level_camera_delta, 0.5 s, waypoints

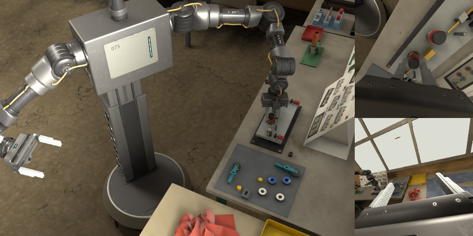R -448 972 750, 96 7 -26, -27 5 -96, 110. L 372 1340 1250, 0 100 0, 100 0 0, 35. Camera 1435, -3 73 68, 100 5 0

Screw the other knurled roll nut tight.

R500500500 L500500501501449501465
